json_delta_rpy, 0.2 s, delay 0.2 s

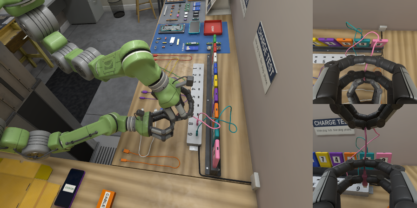R 641 -47 168, 99 12 -6, 12 -99 -1, 0, tips 19 -6 131, 18 6 132, -18 10 129, -18 -12 129. L 687 -51 259, 50 0 -87, -1 -100 0, 0, tips 18 5 131, 18 -5 132, -18 -6 131, -18 6 131. Base. Camera 712 -395 756, -21 58 -78, 98 17 -14

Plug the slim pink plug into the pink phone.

{"left": {"grip": 0.36, "thumb": {"thumb_x": 0.0, "thumb_y": 29.5, "thumb_z": 10.2}, "index": {"index_x": 0.0, "index_y": -36.0, "index_z": 11.1}, "middle": {"middle_x": 0.0, "middle_y": -34.1, "middle_z": 11.3}, "ring": {"ring_x": 0.0, "ring_y": 34.1, "ring_z": 11.3}}}
